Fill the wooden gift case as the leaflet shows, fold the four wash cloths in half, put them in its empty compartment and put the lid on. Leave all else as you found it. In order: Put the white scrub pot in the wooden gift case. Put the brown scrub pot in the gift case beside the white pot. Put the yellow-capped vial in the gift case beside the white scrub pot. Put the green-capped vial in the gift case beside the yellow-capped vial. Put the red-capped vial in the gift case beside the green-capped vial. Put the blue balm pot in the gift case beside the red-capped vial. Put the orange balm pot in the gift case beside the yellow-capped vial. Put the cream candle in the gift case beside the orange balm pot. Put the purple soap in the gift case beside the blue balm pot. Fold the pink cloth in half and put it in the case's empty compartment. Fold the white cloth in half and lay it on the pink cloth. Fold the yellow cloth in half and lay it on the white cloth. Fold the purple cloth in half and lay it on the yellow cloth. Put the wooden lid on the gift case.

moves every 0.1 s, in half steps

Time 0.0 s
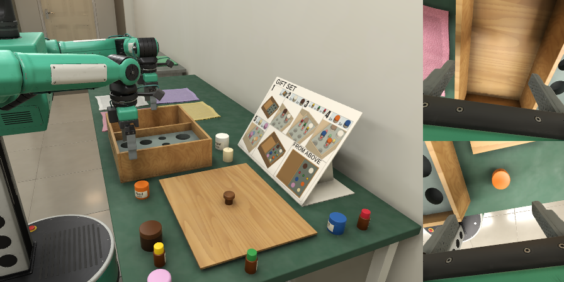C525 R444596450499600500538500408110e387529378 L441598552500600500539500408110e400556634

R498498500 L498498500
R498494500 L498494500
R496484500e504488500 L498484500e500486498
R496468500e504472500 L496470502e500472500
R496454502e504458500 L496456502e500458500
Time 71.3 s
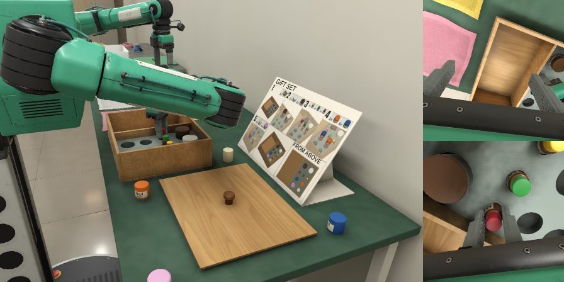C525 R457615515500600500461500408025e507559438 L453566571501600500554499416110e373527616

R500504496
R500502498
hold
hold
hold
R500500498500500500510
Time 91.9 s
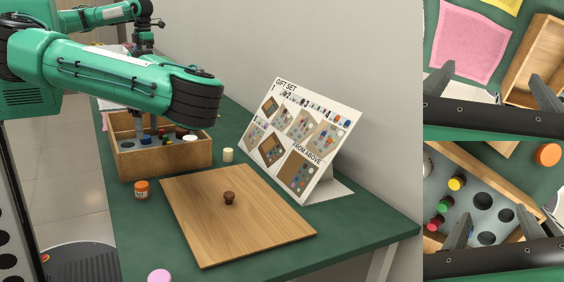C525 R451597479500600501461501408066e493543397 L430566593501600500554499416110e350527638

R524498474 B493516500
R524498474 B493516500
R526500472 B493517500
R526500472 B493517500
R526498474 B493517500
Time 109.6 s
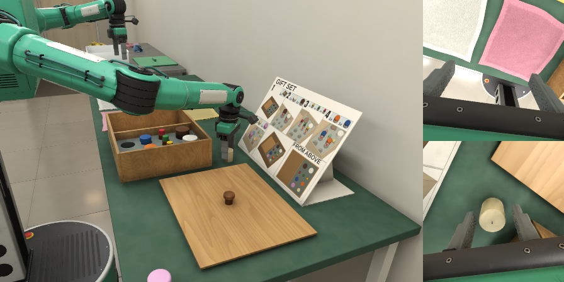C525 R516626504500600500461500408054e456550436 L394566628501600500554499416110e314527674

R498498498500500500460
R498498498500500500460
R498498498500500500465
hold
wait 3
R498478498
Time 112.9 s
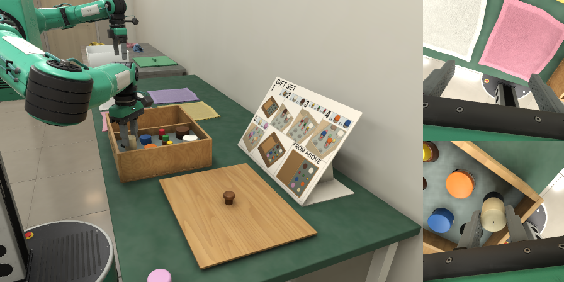C525 R437606481500600500461500408034e434538389 L394566628501600500554499416110e315527674

R498518498
hold
hold
R498500500
R498502500
R498506500
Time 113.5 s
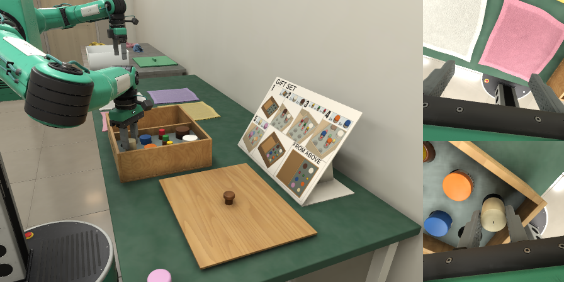C525 R437608481500600500461500408034e434540390 L394566628501600500554499416110e315527674

R498508500
R498508498
R498508498
R498508498
R498510500
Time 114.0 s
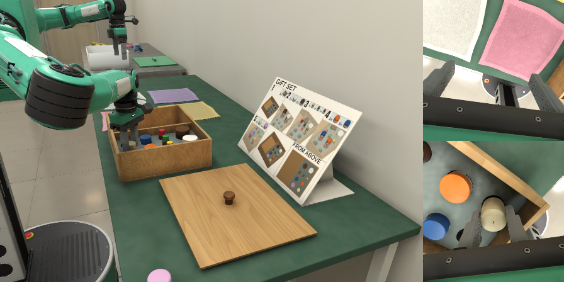C525 R437611481500600500461500408034e434541390 L394566628501600500554499416110e314527674

R498510500
R498510498
R498510498
R498510498
R498510500
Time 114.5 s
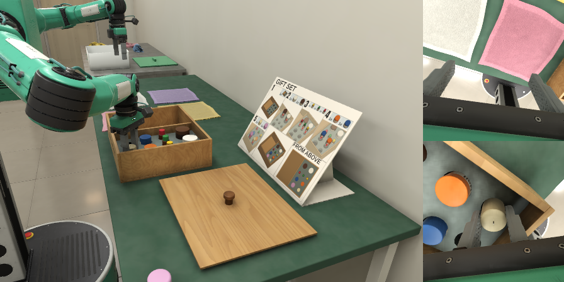C525 R437614481500600500461500408034e434542390 L394566628501600500554499416110e315527674

R498508500
R498506500
R498504498
R498502498
hold
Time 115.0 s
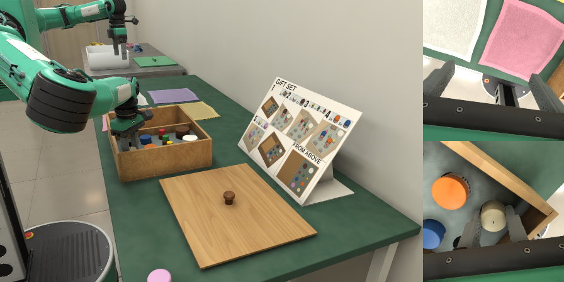C525 R437616481500600500461500408034e434542390 L394566628501600500554499416110e315527674

hold
R498500500500500500511
hold
hold
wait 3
R500478498
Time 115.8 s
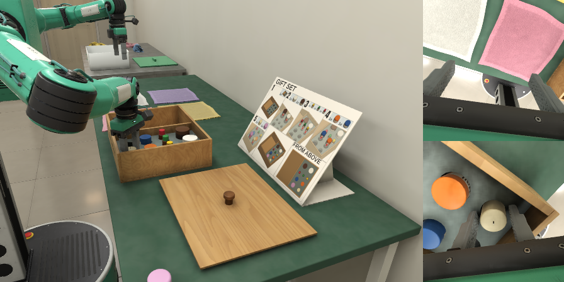C525 R436616481500600500461500408045e434543390 L394566628501600500554499416110e315527674

R500456498e502478496
R500434496e499468492
R503422488
R512430459
R524452428500500500504
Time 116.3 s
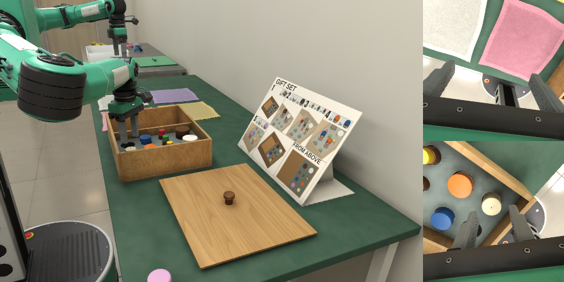C525 R437602479501600500461500408045e430535386 L394566628501600500554499416110e314527674

R532474405
R535490397
R537498392
R535500393498500500505
R535500395
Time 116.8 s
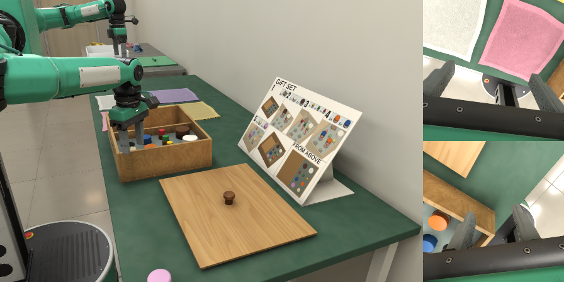C525 R447597452500600500461500408054e408527369 L394566628501600500554499416110e314527674

R535500395
R535498395
R533498395500500500505
R535500395e450490482
R535500395e459496488
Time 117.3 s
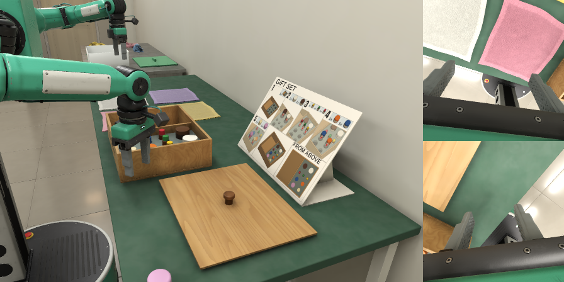C525 R456598424500600501461501408059e391522362 L394566628501600500554499416110e315527674

R533498397e469496493
R533498395498500498505e471494492
R533498397
R533498395498500500500
R533498397
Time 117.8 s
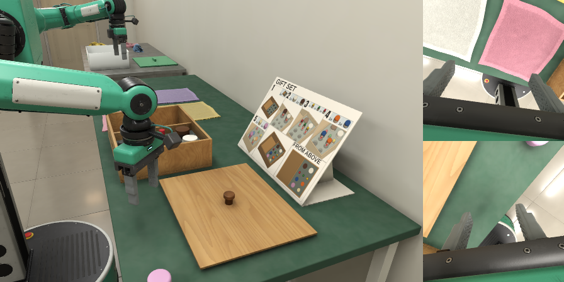C525 R466598397500600501461501408064e384521360 L394566628501600500554499416110e315527674

R535500395498500500504
R533502397
R531508401e516510503
R527526415
R522546432
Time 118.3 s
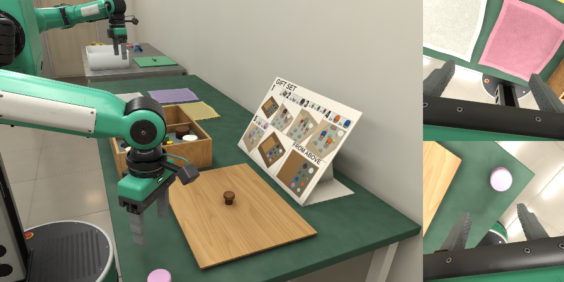C525 R475600372499600501461501408068e386522361 L394566628501600500554499416110e315527674

R510560457
R504560482
R499550494
R498534500
R496516502
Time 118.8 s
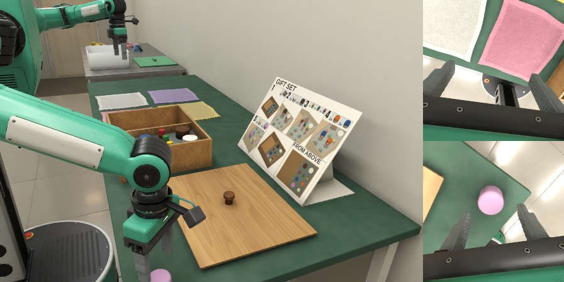C525 R477614365500600501461500408068e392523362 L394566628501600500554499416110e315527674

R496504502
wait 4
R498496502
hold
R498496502
hold
hold
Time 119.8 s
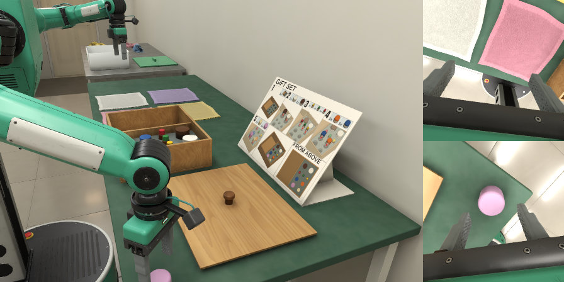C525 R477615366500600500461500408068e392523362 L394566628501600500554499416110e315527674

R500506502
R500516504498500500496
R500528504
R500536504
R498536502500500498500
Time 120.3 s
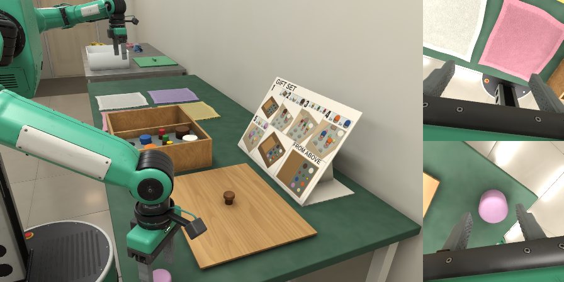C525 R478622367499600500461500408064e395524363 L394566628501600500554499416110e315527674

R498530502
R498520500
R498514500
R496506500
hold
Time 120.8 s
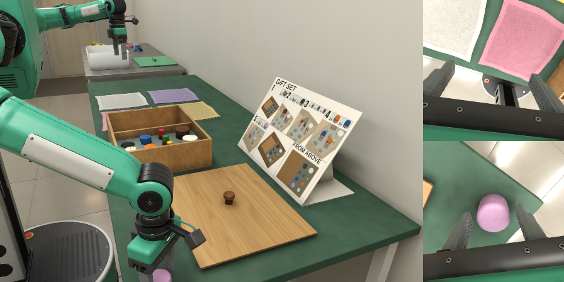C525 R478627367500600500461500408064e397525364 L394566628501600500554499416110e315527674

hold
hold
R500498502500500500493
hold
R498498500500500500493
R496496500500500500493
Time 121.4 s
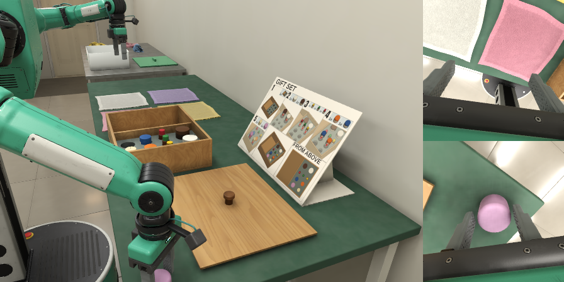C525 R478627367500600500461500408057e397525364 L394566628501600500554499416110e315527674

hold
R498496500500500500493
hold
R498498502500500500493
R498498502
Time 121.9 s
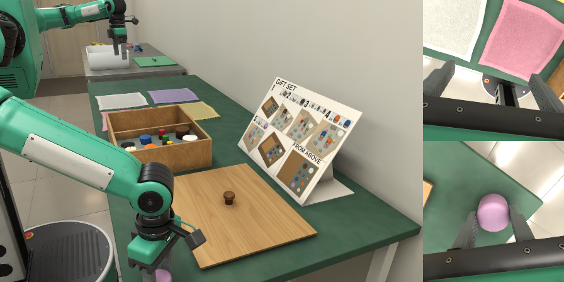C525 R478627367500600500461500408045e397525364 L394566628501600500554499416110e315527674

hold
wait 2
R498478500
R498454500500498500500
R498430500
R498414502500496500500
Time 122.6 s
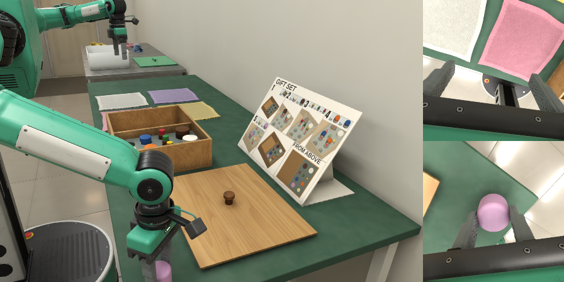C525 R478619367500600500462500408045e394523363 L394566628501600500554500416110e315527674

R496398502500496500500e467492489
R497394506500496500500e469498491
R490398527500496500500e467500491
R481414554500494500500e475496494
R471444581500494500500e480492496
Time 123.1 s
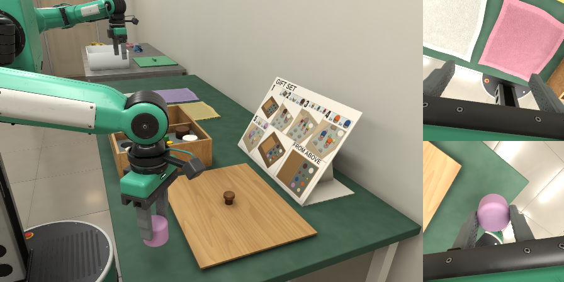C525 R476594372501600499466500406045e385522361 L394566628501600500554500416110e315527674

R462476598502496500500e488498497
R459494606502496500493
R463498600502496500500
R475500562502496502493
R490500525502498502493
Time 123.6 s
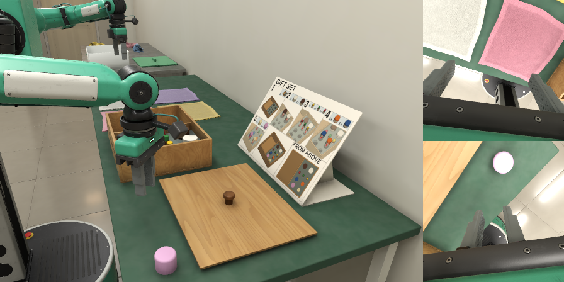C525 R467591395500600499470500405029e382521360 L394566628501600500554499416110e315527674

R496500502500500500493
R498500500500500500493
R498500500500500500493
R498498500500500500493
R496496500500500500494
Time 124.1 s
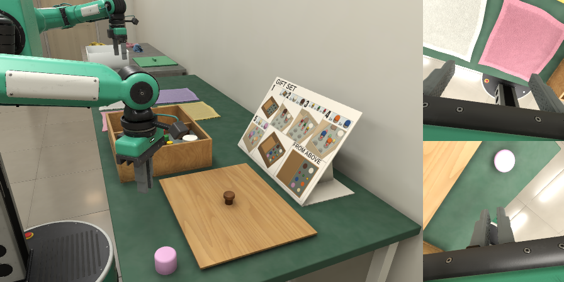C525 R467591395500600500470500405011e383521360 L394566628501600500554499416110e315527674

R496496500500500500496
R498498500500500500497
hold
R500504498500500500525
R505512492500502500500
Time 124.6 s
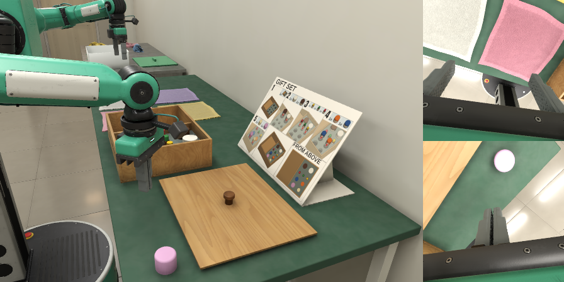C525 R467591395500600500470500405013e383521360 L394566628501600500554499416110e315527674

R511524483500504498524
R518534476500506498500
R521542470500506500516
R523548468500506500500
R525552466500506500515
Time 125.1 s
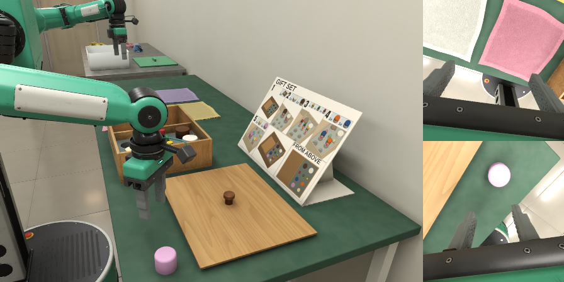C525 R472601389500600500465500406053e387521361 L394566628501600500554499416110e315527674

R525554468500508500500
R520556472
R514560481500504498500
R507562487500502498497
R502560496
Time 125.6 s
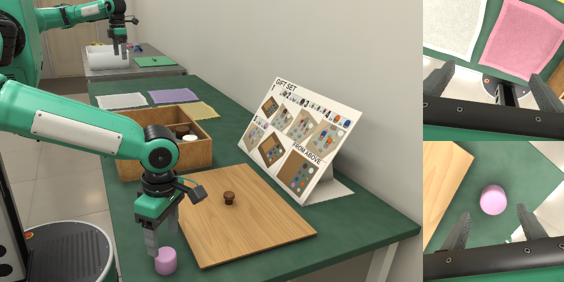C525 R478617382500600500461500408066e395524364 L394566628501600500554499416110e315527674

R498554500
R496546502
R496536500
R498526500
R498514500
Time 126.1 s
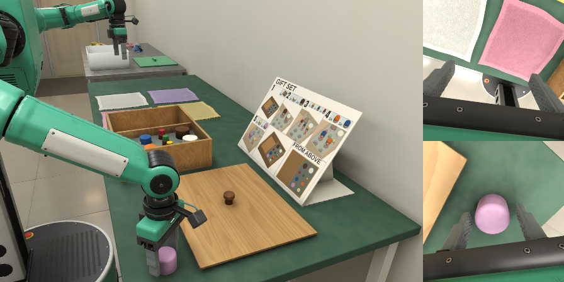C525 R478629382500600500461500408065e400526365 L394566628501600500554499416110e315527674

R498504502
hold
hold
hold
R498498500500500500460
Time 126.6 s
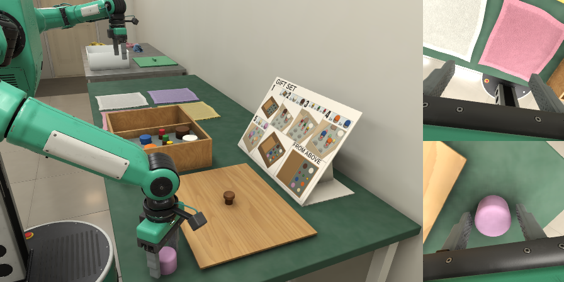C525 R478630382500600500461500408065e400526365 L394566628501600500554499416110e315527674

R498498500500500500460
R498498500500500500460
R498496500498500500490
R498496500498500500490
R498498500500500500490
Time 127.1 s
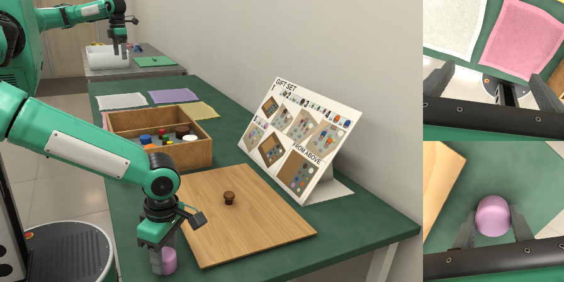C525 R478630382500600500461500408045e401526366 L394566628501600500554499416110e315527674

hold
hold
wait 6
R496488500500498500500
R496476502
R493468515500498498500
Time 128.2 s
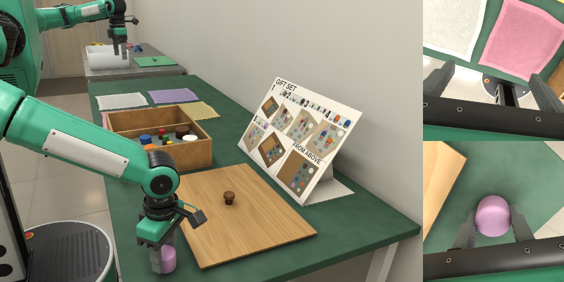C525 R478628382500600500462500408045e399526365 L394566628501600500554499416110e315527674

R486470529500498500500
R480480546500496500500
R477492554500496500500
R475498556500496500500
R475498558502496500500
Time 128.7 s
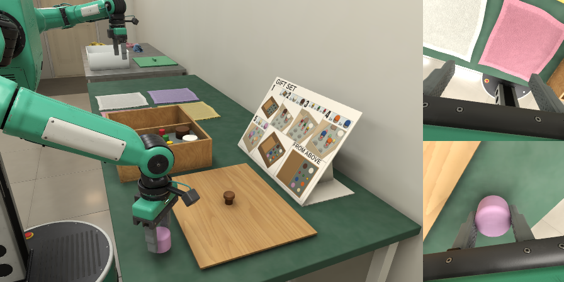C525 R473624393500600500464500407045e397524364 L394566628501600500554499416110e315527674

R475496558502496500500
R475498558500496500500
R475498558500496500500
R473498559500496500500
R473498557500496500500
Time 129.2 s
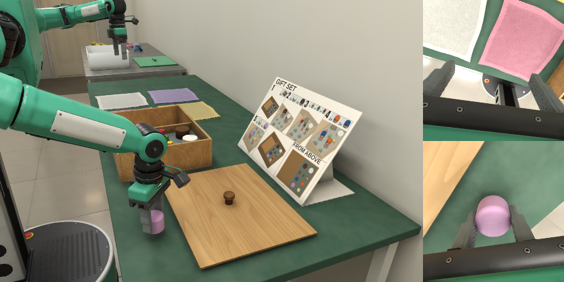C525 R467624408500600500468500405045e398524365 L394566628501600500554499416110e315527674

R475498556502496500500
R475498558502496500500
R475498556
R477498554500496500500
R478498550
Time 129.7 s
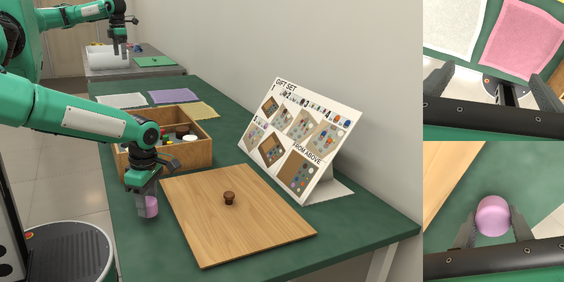C525 R461624423500600500471500404045e401526366 L394566628501600500554499416110e315527674

R480498544
R483498536500498500500
R486496527
R490496521500498500500
hold
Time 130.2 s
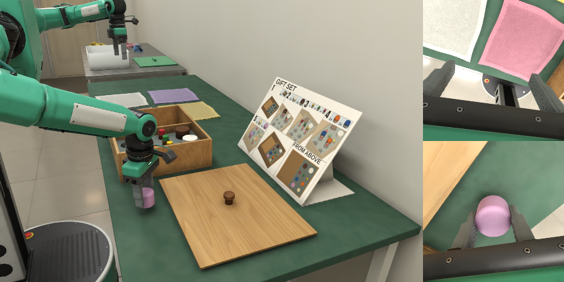C525 R457624431500600500472500404045e404528367 L394566628501600500554499416110e315527674

hold
hold
hold
R497488506
R493476515500498500500
R492462521
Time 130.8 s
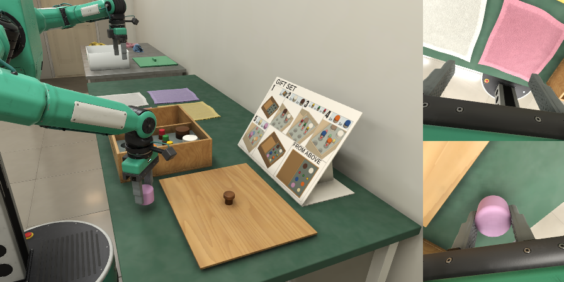C525 R456622433500600500473500404045e404528367 L394566628501600500554499416110e315527674

R490454525500498500500
R486446529500498500500
R485442533500496500500
R487440535
R487440535502498500500
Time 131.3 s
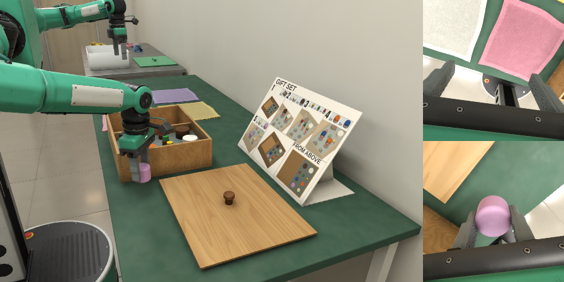C525 R454609441500600500476500403045e404527367 L394566628501600500554499416110e315527674

R483444540502496500500
R480450544
R478458550500498502500
R477468556500498502500
R473478561500496500500
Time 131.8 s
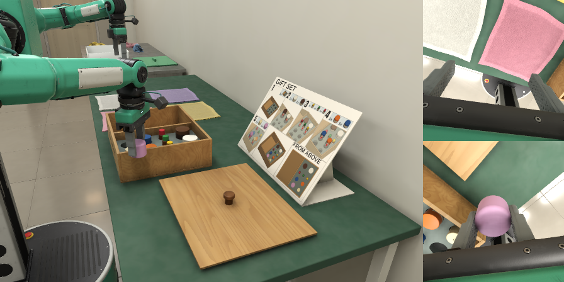C525 R449597453500600500478500402045e409528370 L394566628501600500554499416110e315527674

R471488563500496500500
R471494563500496500500
R472496565
R469498563502498500500e554516541
R469498563502496500500
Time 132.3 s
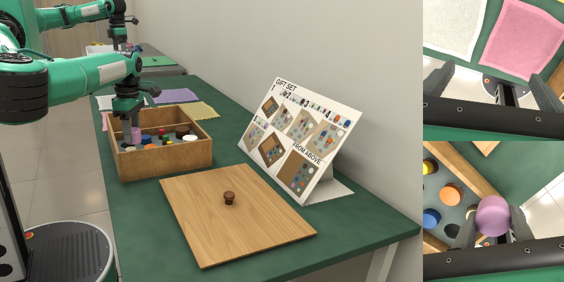C525 R442595469500600500481500402045e422533379 L394566628501600500554499416110e315527674

R469498563
R470498565500496500500
R470498565
R471498563500496502500
R469498563
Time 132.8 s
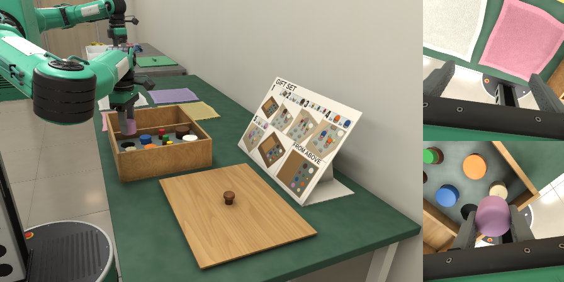C525 R434595485500600500484500401045e437539393 L394566628501600500554499416110e315527674

R471500563502498500500e550514568
R473512559502498500500e544516564
R474526552502496500500e533528559
R481542534e518532543
R487550517e506528522
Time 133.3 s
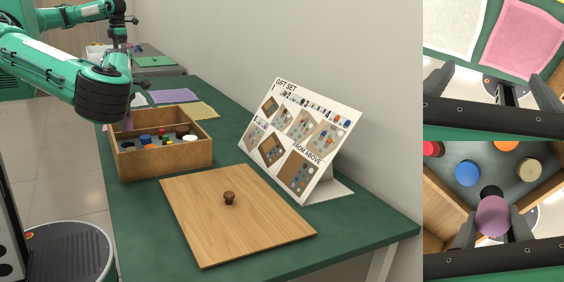C525 R428601499500600500487500401045e447545408 L394566628501600500554499416110e315527674

R494548505500500500500e499526508
R498540498
R500530498
R500522498
R498512498
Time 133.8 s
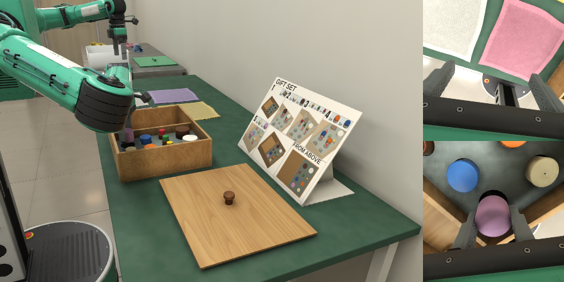C525 R428611500500600500487500401045e446550409 L394566628501600500554499416110e314527674

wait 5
R500498498
hold
R500498498
hold
hold
R500500498
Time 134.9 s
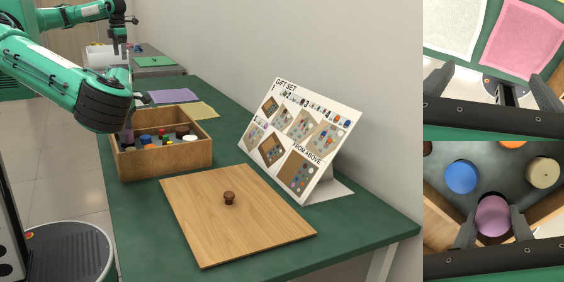C525 R428611500500600500487500401045e446551409 L394566628501600500554499416110e314527674

R500504498
R500508498
R500510498
R498508498
R498508498
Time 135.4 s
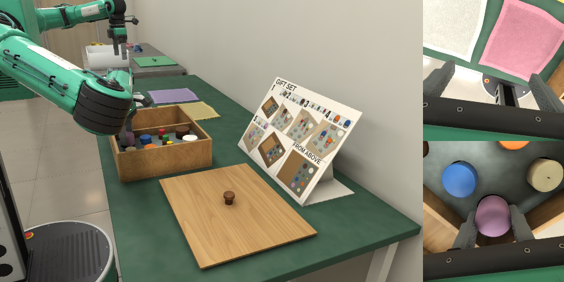C525 R428614500500600500487500401045e445552409 L394566628501600500554499416110e314527674

R498508498
R498508498
R498508500
R500508500
R500506498
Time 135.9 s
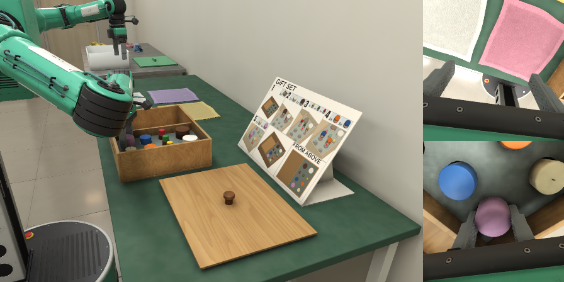C525 R429616500500600500487500401045e445553409 L394566628501600500554499416110e314527674

R498506498
hold
R498498498
hold
hold
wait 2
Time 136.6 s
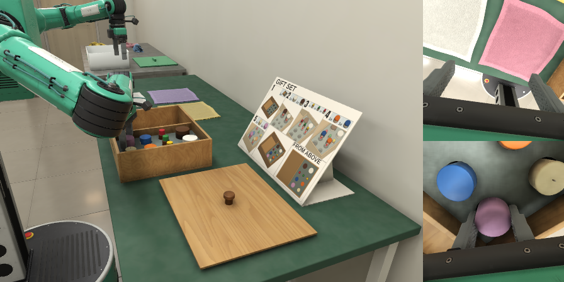C525 R428617500500600500487500401045e445553409 L394566628501600500554499416110e314527674

hold
R500498500500500500510
hold
hold
R498500498
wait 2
